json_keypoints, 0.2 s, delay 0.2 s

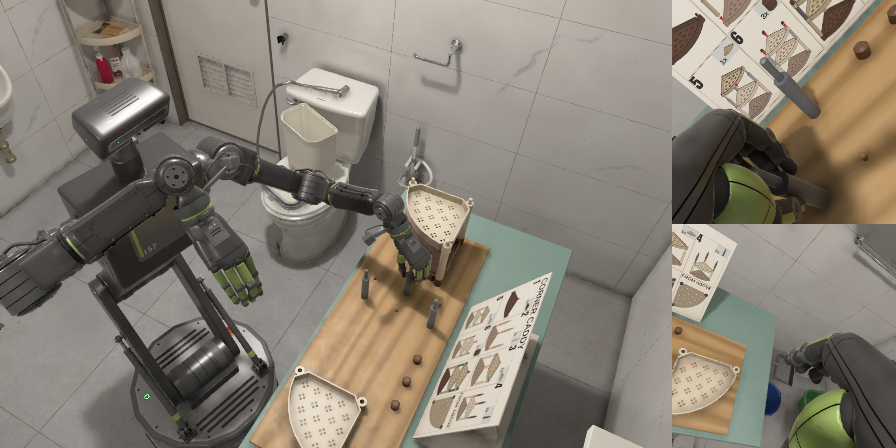R 426 -21 492, 0 0 -100, 100 0 0, 96, tips 15 -12 123, 21 106 124, 4 106 125, -13 107 122, -28 104 102. L 504 460 87, 0 0 -100, -100 -4 0, 16, tips 16 -31 125, 21 -63 125, 4 -60 126, -12 -57 122, -28 -62 110. Base. Camera 992 -341 1338, -46 48 -75, 72 70 0
{"right": {"points": [426.5, -21.0, 612.4, 368.2, -21.1, 492.6, 484.2, -21.1, 492.3], "thumb": [14.9, -12.0, 123.1], "index": [21.1, 105.6, 124.2], "middle": [3.9, 106.3, 125.3], "ring": [-12.6, 106.7, 121.6], "little": [-28.2, 104.4, 102.2]}, "left": {"points": [504.5, 460.2, 206.8, 486.5, 459.2, 86.8, 522.2, 460.4, 86.7], "thumb": [15.5, -30.9, 124.8], "index": [21.3, -63.1, 125.1], "middle": [3.8, -60.4, 125.8], "ring": [-12.3, -57.4, 122.1], "little": [-27.7, -61.7, 109.7]}, "base": [0.0, 0.0, 0.000]}

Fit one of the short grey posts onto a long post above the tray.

{"right": {"points": [426.4, -20.8, 612.5, 368.0, -21.0, 492.7, 484.0, -21.1, 492.3]}, "left": {"points": [504.8, 460.4, 243.6, 494.7, 459.6, 123.6, 514.6, 460.3, 123.6], "thumb": [15.7, -39.6, 122.6], "index": [20.9, -60.6, 124.3], "middle": [3.7, -57.3, 124.5], "ring": [-12.4, -55.5, 121.4], "little": [-27.7, -57.9, 108.7]}}
